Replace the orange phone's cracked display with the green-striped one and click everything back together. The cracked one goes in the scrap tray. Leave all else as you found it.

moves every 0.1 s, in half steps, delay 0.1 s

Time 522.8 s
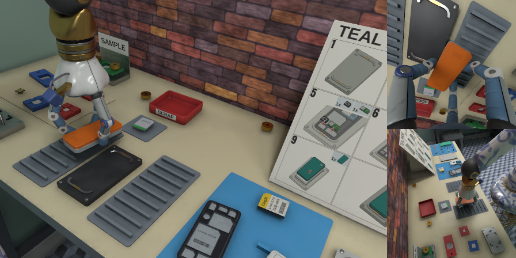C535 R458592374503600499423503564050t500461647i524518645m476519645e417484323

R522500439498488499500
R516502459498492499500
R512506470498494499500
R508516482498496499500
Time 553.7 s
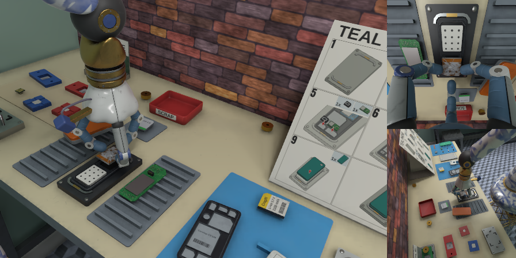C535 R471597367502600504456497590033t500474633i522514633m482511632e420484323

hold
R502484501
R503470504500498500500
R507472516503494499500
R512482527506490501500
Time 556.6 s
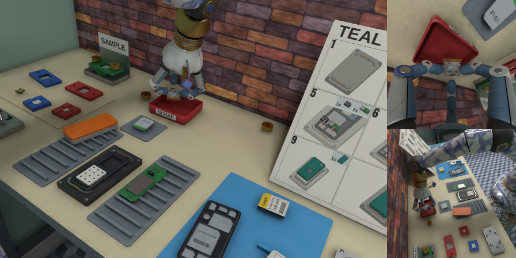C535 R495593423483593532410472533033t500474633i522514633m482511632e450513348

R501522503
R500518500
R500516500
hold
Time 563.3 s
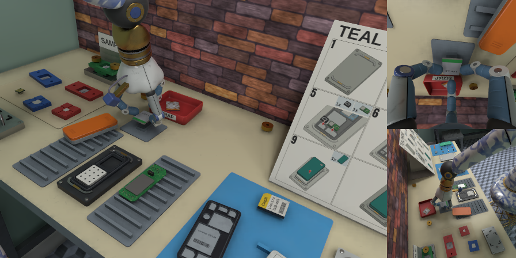C535 R482597401511597523446486583032t500474633i521514633m483510631e424495339

R496492486e488492493
R495494481e487492490
R494498478500502500500e493490484
R491498467e495484476
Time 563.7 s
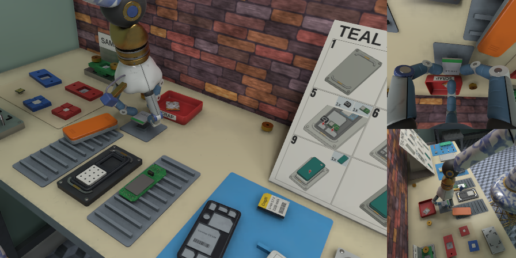C535 R481596399511597523446486583032t500474633i522514633m483510631e422493338

R485498453498502499500
R478500433498502499500
R473500416499504502500
R473498412
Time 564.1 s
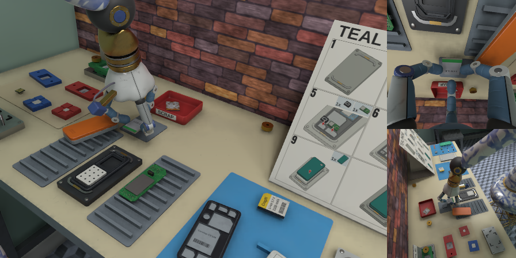C535 R478596389512597523447487584032t500474633i522514633m483510631e421488330

R476498420
R480500441497502501500
R488500459
R492502473
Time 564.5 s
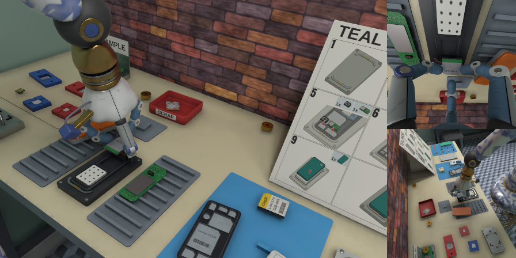C535 R473595372512597523449486585032t500474633i522514633m483510631e420482317

R494504478
R494510485
R498514492
R500510496
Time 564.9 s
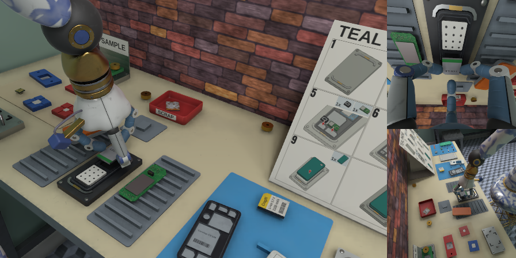C535 R471597367512597522449487585032t500474633i522514633m483510631e420481313

R501504498500502500500
R500500500
hold
hold
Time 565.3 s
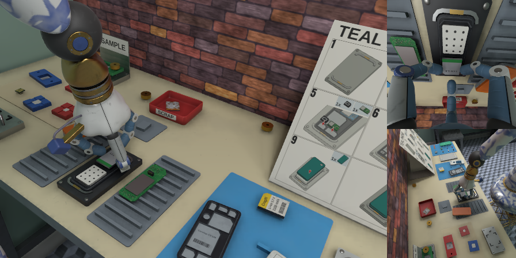C535 R471598367512597522450487585032t500474633i522514633m483510631e420481314

R499504502495498504500
R499508502492498510500
R501508503
R500506500
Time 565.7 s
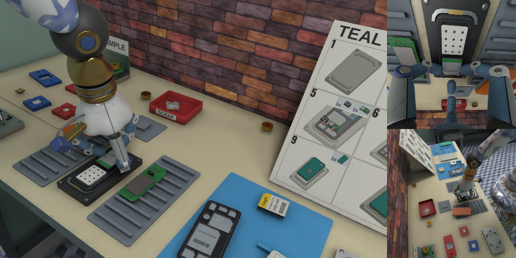C535 R471599367508598519450488585032t500474633i522514633m483510631e421482317

R500504500
R501504498
hold
R500502500
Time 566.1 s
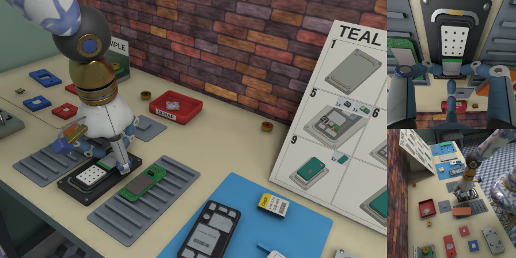C535 R471600367508598519450488585032t500474632i522514633m483510631e421482318

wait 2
Rt500501500i499498499
Rt500501500i499500500
Rt500499500i501500500m499501500
Rt500498500i502501500m498501500
Rt500497500i503501500m497502500
Rt500496500i504502500m497502500
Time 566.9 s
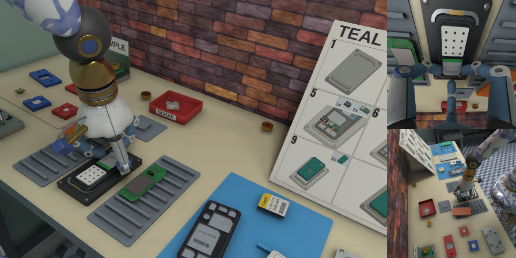C535 R471600367508598519450488585034t500474632i522514633m482511631e421483318

Rt500494500i504502500m497502500
Rt500495501i504502501m498501500
Rt500496501i504502501
Rt500497501
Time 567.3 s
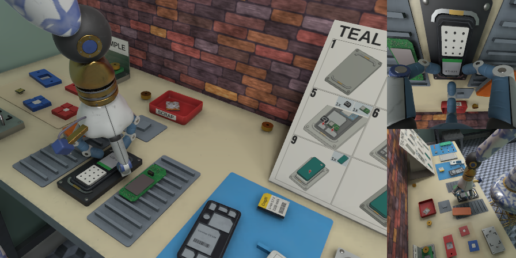C535 R471600367508598519450488585042t500469632i525516632m479513631e421483318

hold
Ri499499500
R500498500500502500500t500498502i498499500
R500492500499504497500
R503486499499508497500
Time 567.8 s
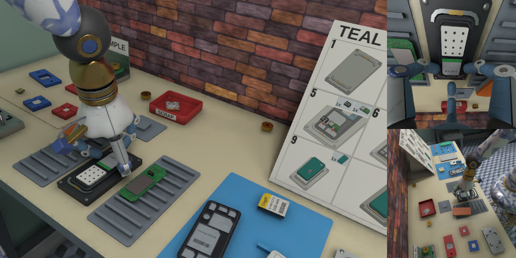C535 R471600367508598519450488586044t500467632i527517633m478513631e421483318

R503482499499510497500t500503500i499499500m497502501
R502484501499510497500m496502501
Rt500503499
R502498501
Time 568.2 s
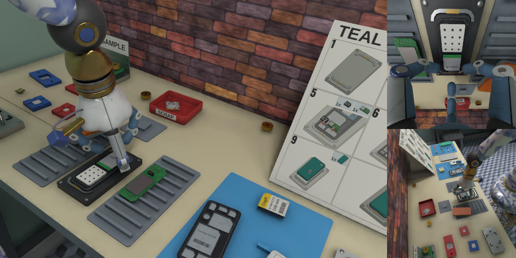C535 R471597367511598517455489589044t500468633i526516633m476514632e419482316

hold
Rt500501500i500499499
R501498498t500496504i505502503m495503504
R502492497500496500500
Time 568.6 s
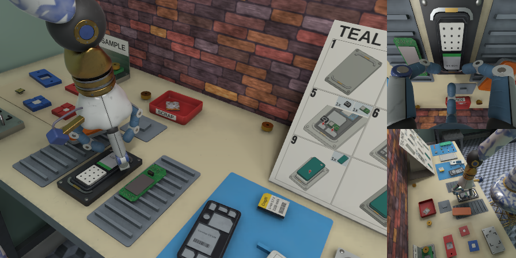C535 R471597367511598517456489589044t500470633i526515633m474515632e419482316

R503492495497494501500t500496502
R505496496497494501500
R507498495497492501500e500502509
R509498491496490503500
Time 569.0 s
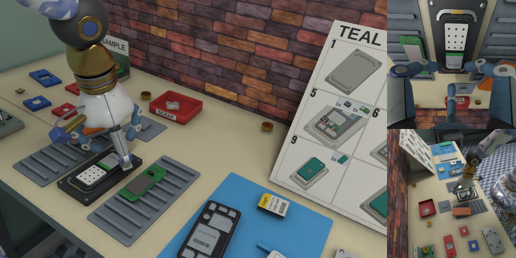C535 R472596366510598516452490587054t500465636i530518636m470517636e419481315

R513500489494484503500t500500501
R519500483492478502500
R522500478489472503500
R525500475488470505500
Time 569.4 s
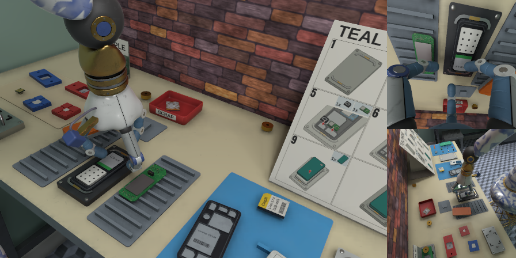C535 R475595363506599513441494580054t500465636i530518636m470518636e421482317

R527500476488470505500
R524500477489470503500
R522500478489474503500
R519500483492480502500
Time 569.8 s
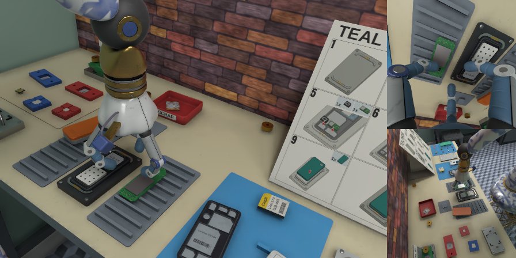C535 R480595357501600505424498565054t500465637i530518636m470518636e425483320

R513500489495486502500
R508500493497490501500
R506502494497492501500
R505504496497494501500
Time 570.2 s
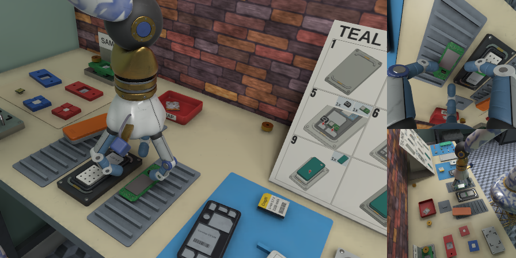C535 R483596355500600501418499557054t500465637i530518636m470518636e427484321

R502504497
R501502498
hold
hold
R500508500
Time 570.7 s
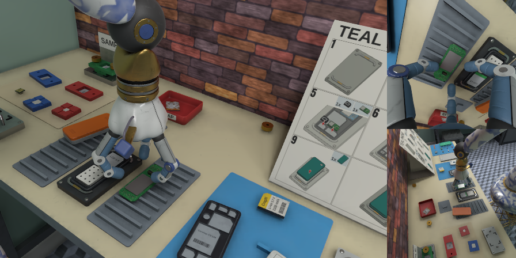C535 R483596354499600500417499556054t500465637i530518636m470518636e428485322

R500514500500502500500
R500518500500504500500
R500516500
R502514501
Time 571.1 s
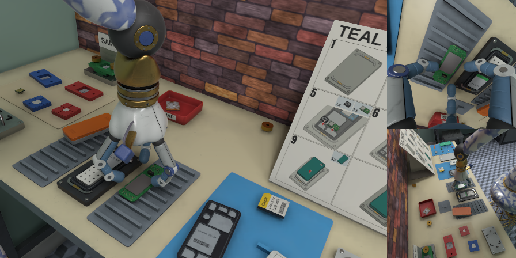C535 R483599354499600500418499557054t500465637i530518636m470518636e428486324

R500514500
hold
hold
hold
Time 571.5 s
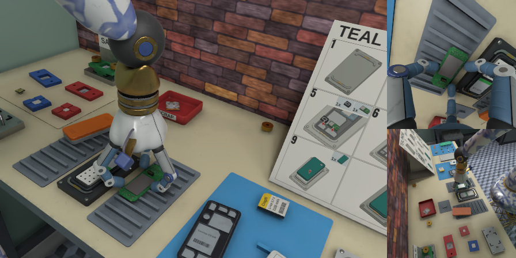C535 R483602355499600500418499557054t500465637i530518636m470518636e429487325

R503500499t500505496i495497496m505497496
R503502499t500511496i490494496m509494496
Rt500511497i490494497m510494497
R500504500t500499500i498498499m500500499
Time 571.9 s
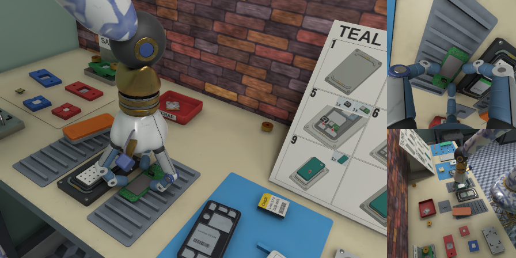C535 R484602354499600500418499557043t500470634i525516633m475516634e429487325

Rt500500498i500498497m500498497
R500504500t500502497i498496496m502496496
Rt500502499i499497498m502497498
Rm501497499
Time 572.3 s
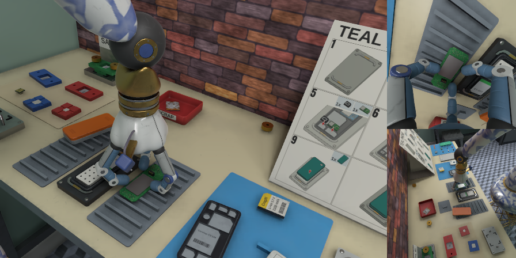C535 R484602354500600500418500557042t500468633i523515631m477515631e429487326

hold
R500498500
R500494500
R500492500
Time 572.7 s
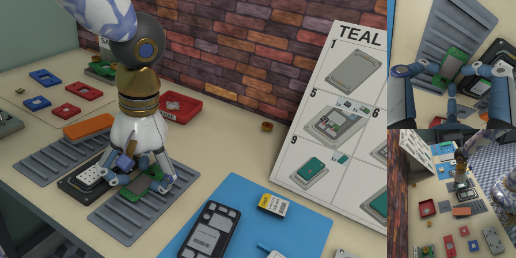C535 R484602354499600500418499557042t500468634i523515631m477515631e429487326

R500488500
R500482500
R500476500e488496493
R501482498e490498497
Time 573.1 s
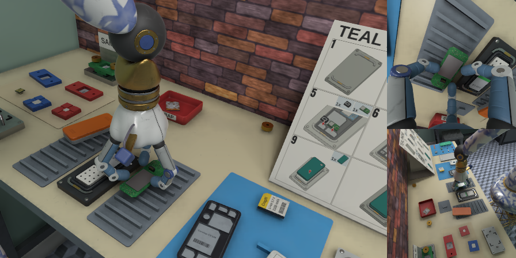C535 R484599354499600500418499557042t500468634i523515631m477515631e429486324

Re497500498
R500500500
hold
hold
R495494502
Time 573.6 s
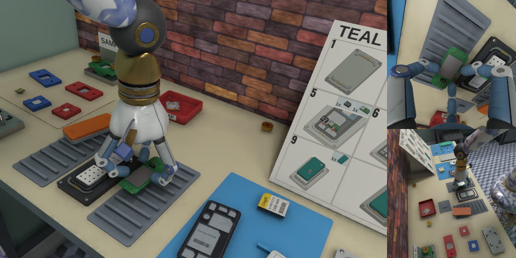C535 R484597354499600500418499557042t500468634i523515631m477515631e427486323

R489492503498500499500
R484494505
R478496506
R470498509499498497500
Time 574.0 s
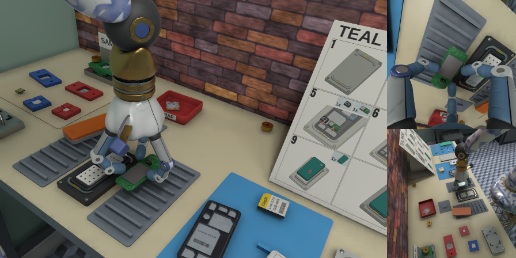C535 R482596355500600500418500557042t500468634i523515631m477515631e426485322

R462498511
R450500516497498496500
R445500517
R451500514498498499500
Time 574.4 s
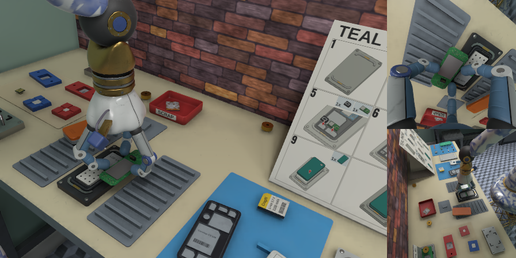C535 R474596357502600499417502556042t500468634i523515631m477515631e422483319

R467500509498498499500
R476502507
R481504505
R486512504500500500500
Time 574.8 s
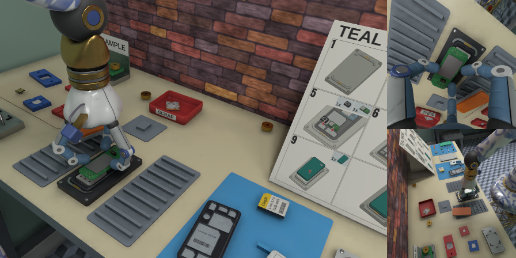C535 R466596360503600498417504556042t500468634i523515631m477515631e419482317

R494516503
R497510501
hold
R501500498
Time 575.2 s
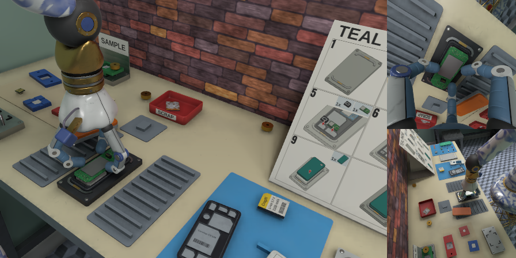C535 R464599361503600497417504556042t500468634i523515631m477515631e418483319

hold
hold
R500502500
R500504500499500497500
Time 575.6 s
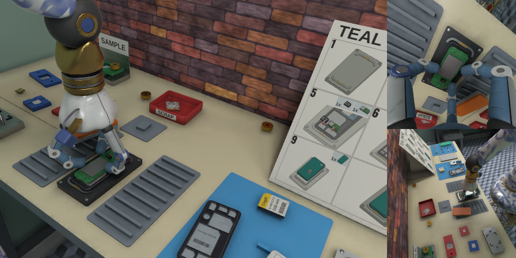C535 R464599360503600498417504556042t500468634i523515631m477515631e418483319

R500504500
R500504500
R500504500
R500504500
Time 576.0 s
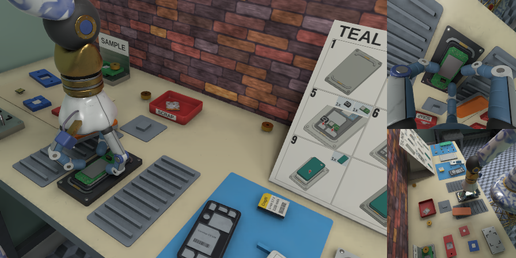C535 R464600360505600497417505556042t500468634i523515631m477515631e418483320

R500504500
R500504500
R500506500
R500506500
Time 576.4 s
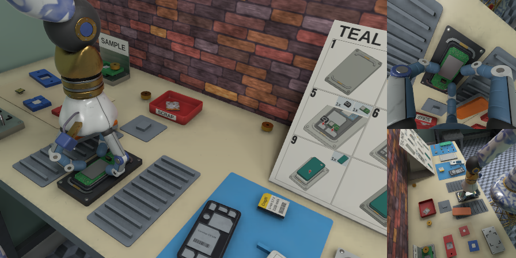C535 R464601360505600497417505556041t500468633i522514631m477514631e418483320

R500506500
R500508500
hold
hold
R499502502
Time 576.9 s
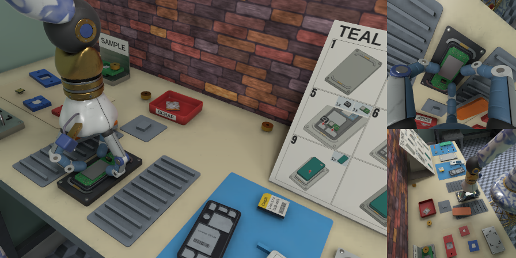C535 R464601360505600497417506556041t500468633i522514631m477514631e418483321

R499498502t500502501i502500502m499500502
R499496502t500500501i505502504m495502504
R499494502t500497503i508503505m493503505
R500494500m494503504
R500492500i504502502m496502502
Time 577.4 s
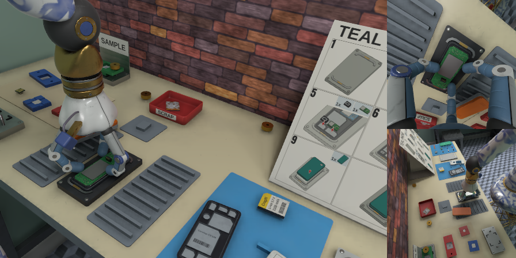C535 R464600361505600497417505556049t500467635i528516635m472516635e418483320

R500484500
R500474500
R501470498
R500472500
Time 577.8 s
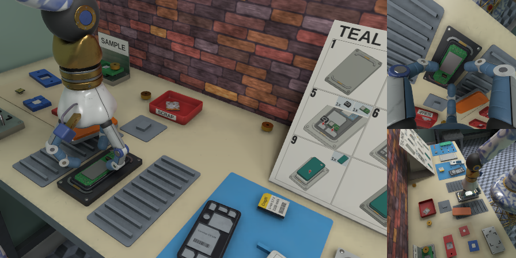C535 R464596360505600497417505556054t500465636i530517636m470518636e418482317

R499482502
hold
hold
hold
Rt500498502i502501502m498501502
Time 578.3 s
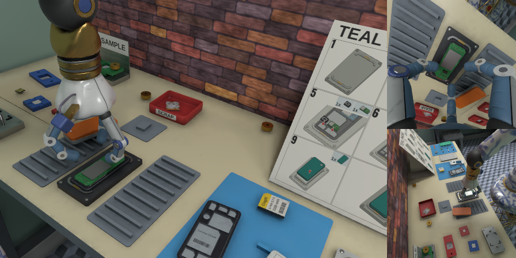C535 R464593361505600497417505556054t500465636i530517636m470518636e418481314

Rt500488507i511506508m489506508
Rt500470512i525515512m475514512
Rt500462508i530518509m470517509
Rt500470503i526515503m474515503
Rt500483499i518510499m482510499
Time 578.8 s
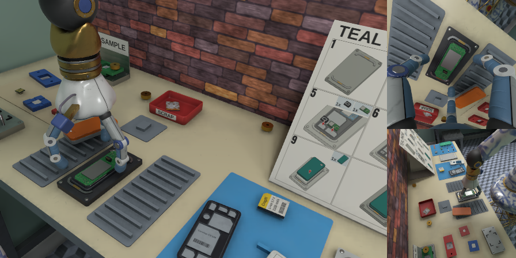C535 R464593361505600497417505556108t500437648i553531648m447531648e418481314

Rt500491499m490506498
Rt500495499
Ri501501499
hold
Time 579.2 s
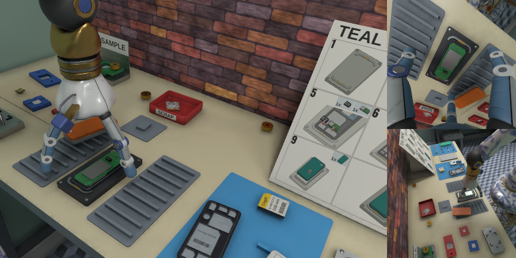C535 R464593361505600497417505556142t500418647i571541647m429541647e418481314

R499496502t500509500i495497500m505497500
R499490506t500513500i491494500m510494500
R497488510502502501500t500512500i490494500m510494500
R494492515501504503500t500508499i491495499m509495499
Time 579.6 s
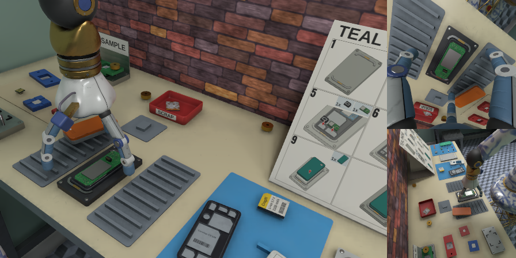C535 R464592361505600497417505556135t500426647i566538647m434538647e418481314

R491496520499504502500t500506500i491495500m509495500
R490500526500506500500t500505500i490495500m510494500
R485500540502510501500t500505500i490494500m510494500e486510529
R477500558503514504500t500506500i490494500m510494500e484514541
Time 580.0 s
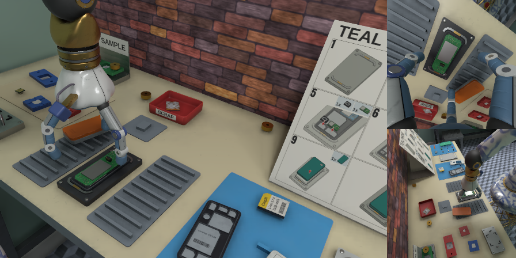C535 R462591365504600497419505558110t500435647i554531647m446531647e417482316

R471502573503516504500t500507500i490494500m510494500e483520548
R471500578503518504500t500508500i496498500m504498500
R472500571503516502500t500508500i496498500m504498500
R479500555503512502500t500509500i496498500m504498500
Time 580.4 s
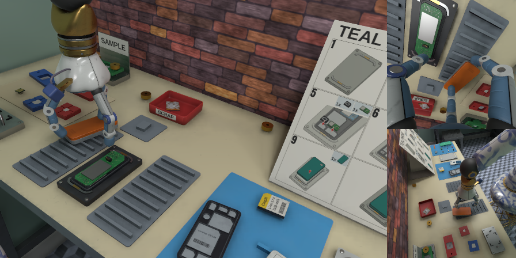C535 R456591380501600498426502568088t500444647i543525647m457525647e414486326

R486500538503508502500t500508500
R491500525503506502500t500501500i494496499m506496499
R494502519502504501500t500501500i499499500m501499500
R495506513502504501500t500503500i498499500m502499500
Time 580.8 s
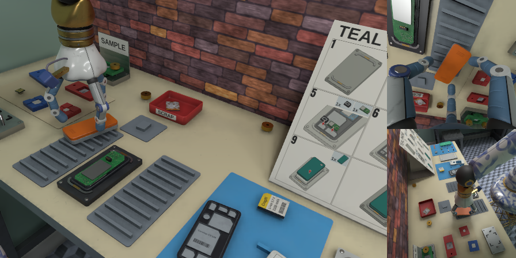C535 R453591389500600500431500573076t500453647i539523647m461522647e412489331

R497508510t500503500i502501500m498501500
Ri501501500
R500500500500500500500
hold
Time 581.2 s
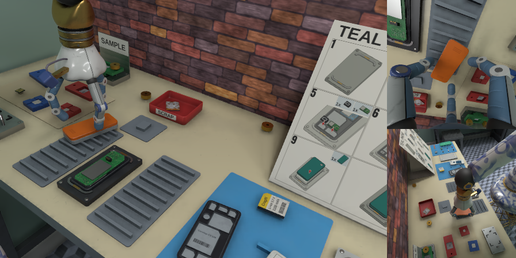C535 R452592391500600500433500574074t500455647i539522646m461522646e412490333

hold
R500510500
R500520500
R500522500
R501518498
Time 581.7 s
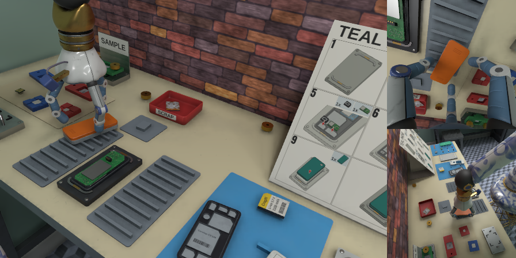C535 R452594391500600500433500574075t500454647i539523646m461523646e412491334

R501510498
hold
hold
Rt500503500i498499500m502499500
R500500500t500505500i496497500m504498500
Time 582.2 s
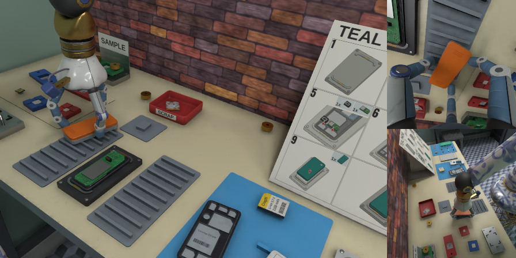C535 R452597391500600500433500574075t500454647i539523646m461523646e412491335

Rt500505500m504498500
Rt500505500i496497500m504498500
Rt500505500i496498500m504498500
Rt500501500i496498500m504498500
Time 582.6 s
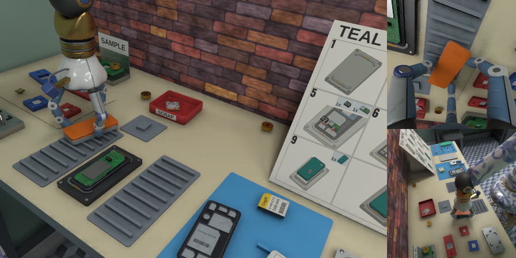C535 R452597391500600500433500574064t500460647i535520647m465521646e412491335

Rt500501500i499499500m500499500
Rt500505499i496497499m504497499
Rt500507499i496496499m504496499
Ri495496499m505496499
hold
Ri497496499m503496499
Ri498495499
hold
R500496500
R500490500m501496499
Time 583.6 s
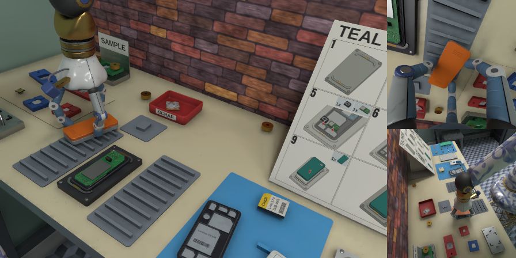C535 R452597391500600500433500574059t500461647i531519646m469520646e412491335

R500482500
R500478500
R500484500
hold
